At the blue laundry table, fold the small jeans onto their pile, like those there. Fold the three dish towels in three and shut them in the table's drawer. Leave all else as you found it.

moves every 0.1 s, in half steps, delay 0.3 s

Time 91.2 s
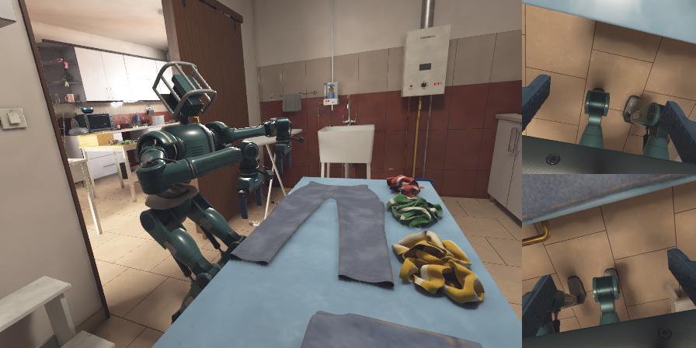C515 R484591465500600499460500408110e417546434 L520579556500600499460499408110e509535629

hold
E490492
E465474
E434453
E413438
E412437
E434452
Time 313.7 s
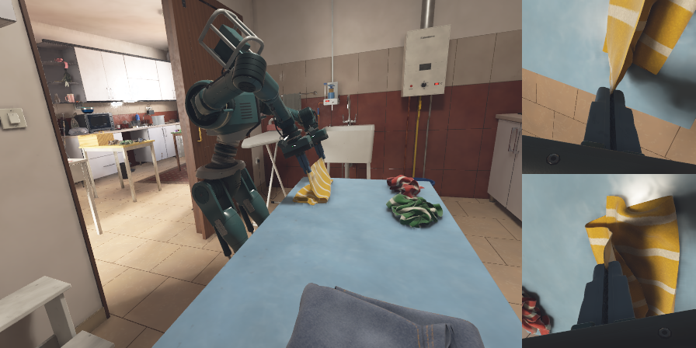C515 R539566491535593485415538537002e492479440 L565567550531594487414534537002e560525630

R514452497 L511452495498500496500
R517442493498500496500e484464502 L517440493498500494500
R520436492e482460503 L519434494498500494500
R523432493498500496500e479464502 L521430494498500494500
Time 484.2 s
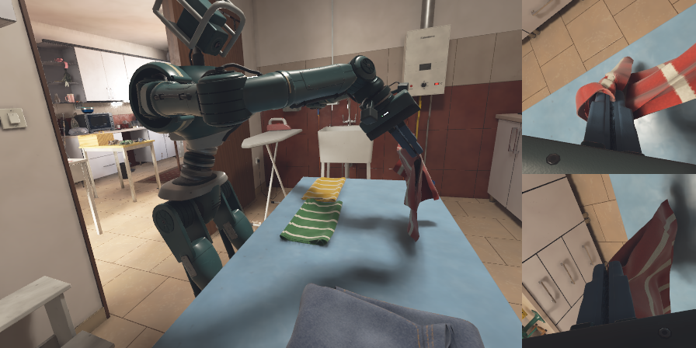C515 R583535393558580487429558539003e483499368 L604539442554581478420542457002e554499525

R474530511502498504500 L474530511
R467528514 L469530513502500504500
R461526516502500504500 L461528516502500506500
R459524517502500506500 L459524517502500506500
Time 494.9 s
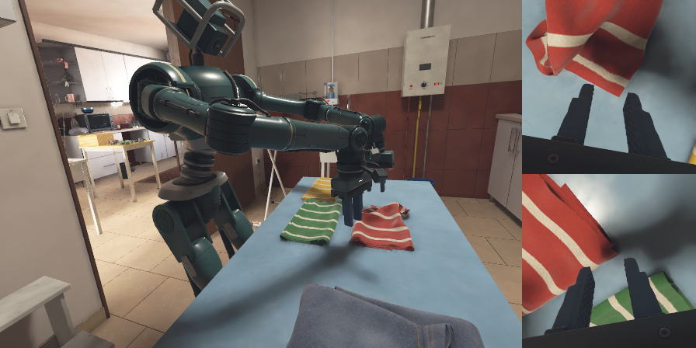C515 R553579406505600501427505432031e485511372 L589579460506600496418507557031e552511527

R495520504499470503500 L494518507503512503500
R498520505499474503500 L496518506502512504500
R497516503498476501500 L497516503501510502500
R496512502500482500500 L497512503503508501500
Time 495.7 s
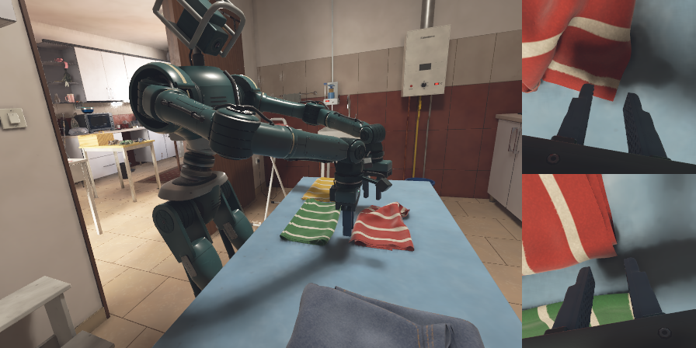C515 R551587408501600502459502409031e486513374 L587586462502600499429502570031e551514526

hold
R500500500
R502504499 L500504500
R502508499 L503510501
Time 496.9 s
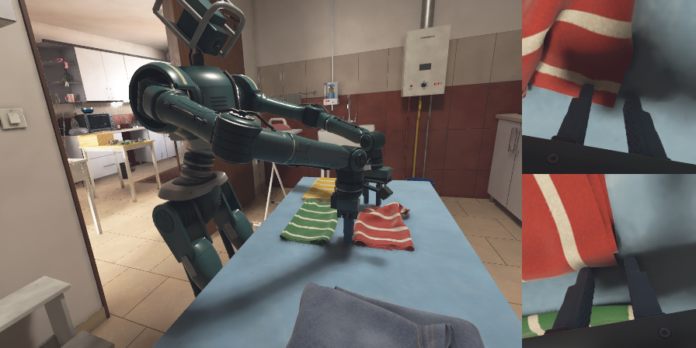C515 R551592408501600502461502408031e486516375 L588593464502600498429503571031e550517526

R500500500
hold
hold
L500502500
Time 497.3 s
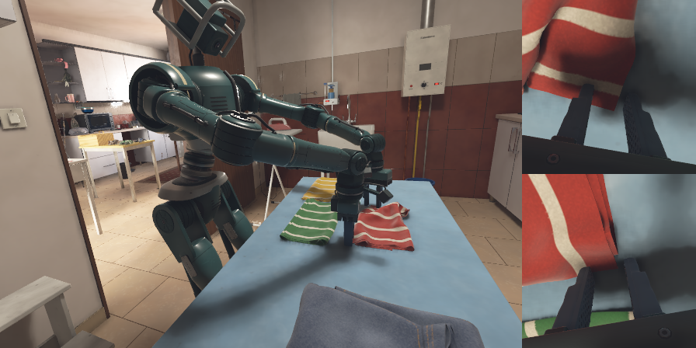C515 R551593408501600502461502408031e486516376 L588594464502600498429503571031e550516526

R500502500
R500504500 L500504500
R500506500 L500506500
R500506500498500501500 L500508500
L500506500
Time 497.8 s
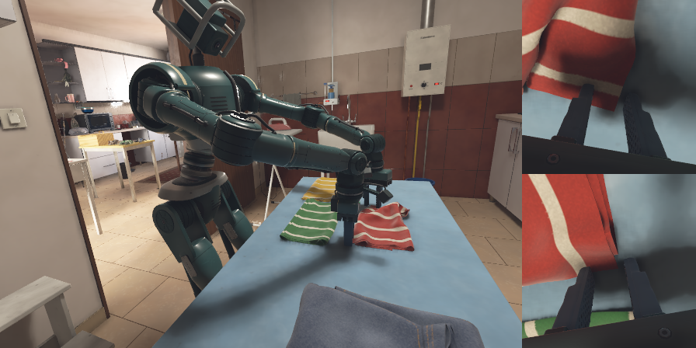C515 R551593408501600502460502408031e486516376 L588594464502600498429503571031e550516526

L500508500
hold
R500508500
hold
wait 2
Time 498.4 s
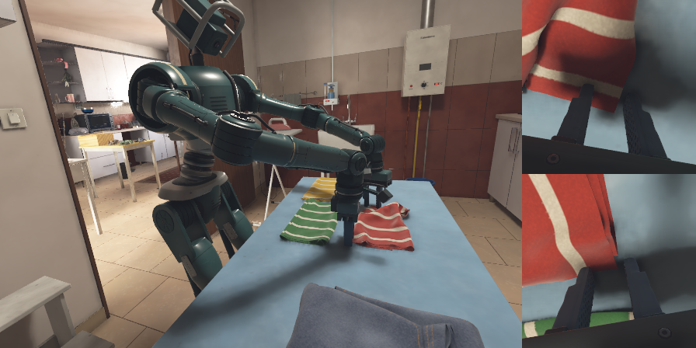C515 R551593408501600501460502408031e487516376 L588594464502600498429503571031e550517525

R501506502500500500469 L502506499500500500469
R502506506 L505506496
R503506507 L508506492
R501506508499500503500 L508506492501500502500
R500506506 L507506495
R500508506
L504508498
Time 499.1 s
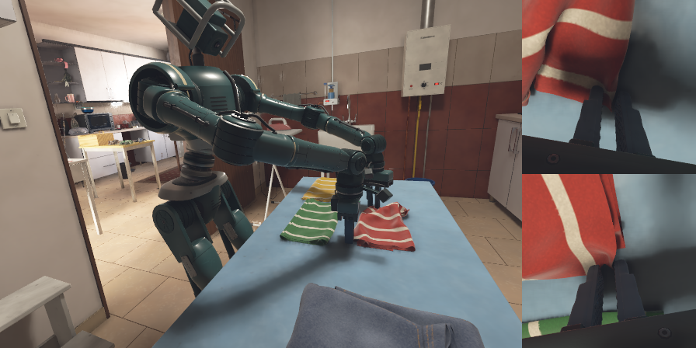C515 R552593410502600502461502408004e487516377 L589594462503600497429504571005e550517523

R501506502
L500506500
hold
L500508500
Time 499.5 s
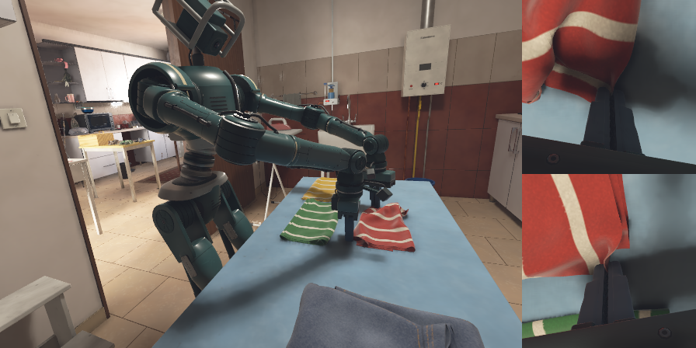C515 R552593410501600501461501408002e488517378 L590594462502600497429503571002e550517522

hold
hold
hold
R500504500500504500500 L500504500
R500500500500510500500 L498498501500498500500
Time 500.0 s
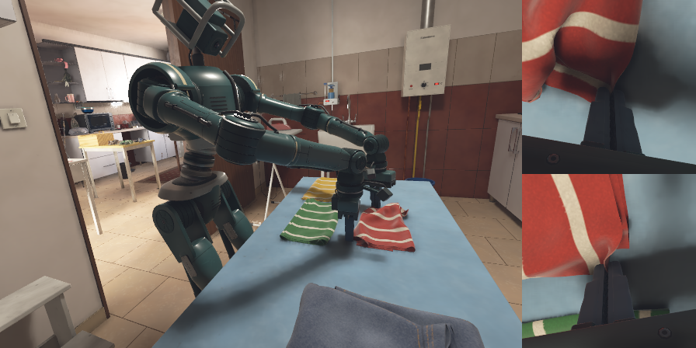C515 R553593410501600501461501408002e488517378 L590594462502600498429503571002e550517522

R500492500500516500500 L498492501499496498500
R502486499499522498500 L498484501499494498500
R503480497498526496500 L496478500499492498500
R502478495499530498500 L496474500497492499500
R503478497499530498500 L497474499497492499500
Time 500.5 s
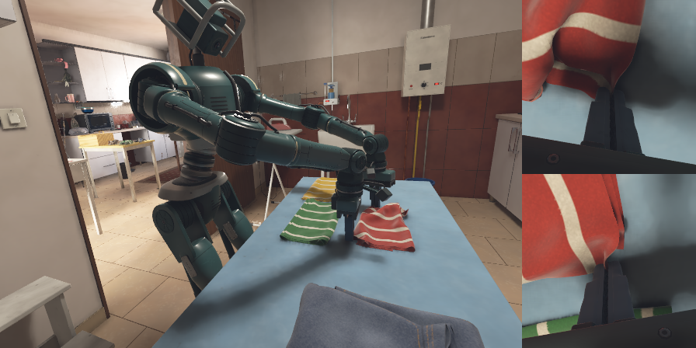C515 R553592410502600501452501412002e488516377 L590593462503600497428504569002e550516524

R502480499499530498500 L497476499499490498500
R503478497498532496500 L496478500499490498500
R502478495498532496500 L496476500499492498500
R503478497500530496500 L496476500499492498500
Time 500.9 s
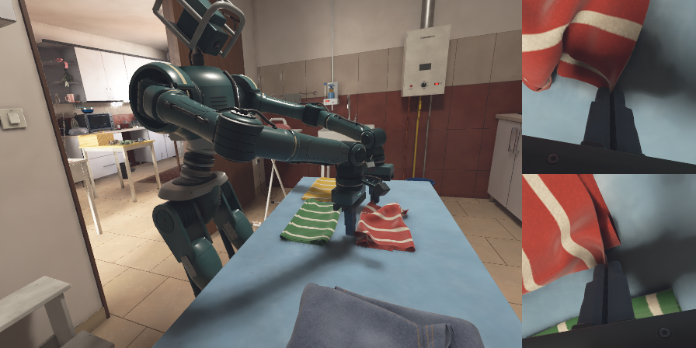C515 R553587410504600499435502424002e487514375 L589588461504600496424506564002e551514526

R505478496502530495500 L496476500498490496500
R505478496502530495500 L496478500497490497500
R505478496503530497500 L497478499497492497500
R507478495503530497500 L497478499498492496500
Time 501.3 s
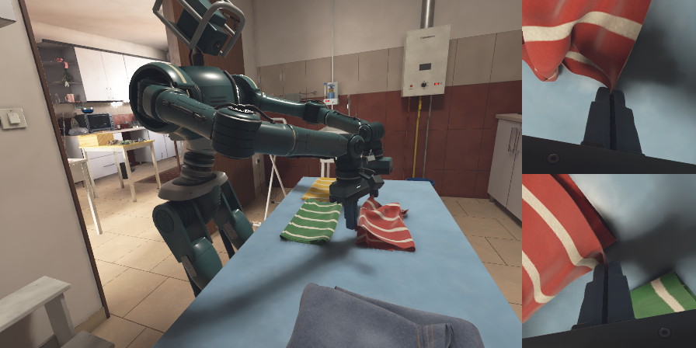C515 R554583409507600498419504442002e486512374 L588582461507600496420508559002e552512529

R507478495500530496500 L496478500499490498500
R506478493500530496500 L496478500499490498500
R507476495502530495500 L496478500498490496500
R507476495502530495500 L497478499498490496500
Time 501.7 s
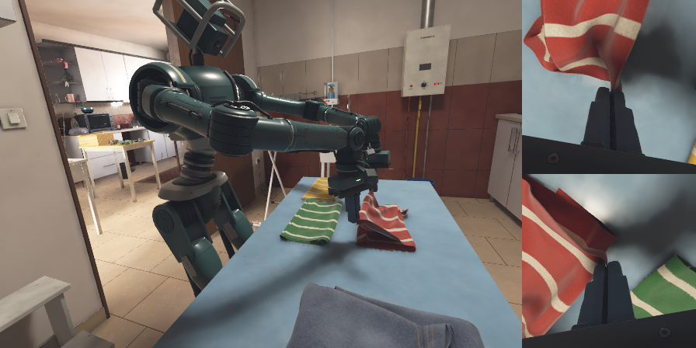C515 R555578408510600498408508462002e485511372 L587577461510599495416511553002e552510531

R508478494500530496500 L497478499497492497500
R508478492500530496500 L496478500497492497500e503486507
R508478492502530495500 L496478500498490496500e502486506
R508480492502528495500 L497480499499492498500e502488504
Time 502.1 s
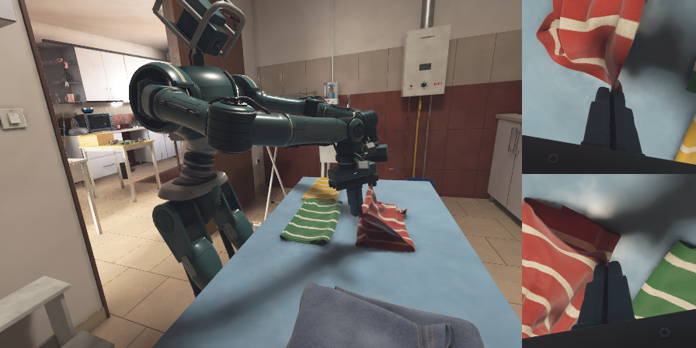C515 R556572407513599496402512484002e485509371 L587572461512599494413514547002e553508533

R508482492500524496500 L497484499499494498500
R505486496501518497500 L498488501499494498500
R503492497499512498500 L498492501499496498500
R501496497500506500500
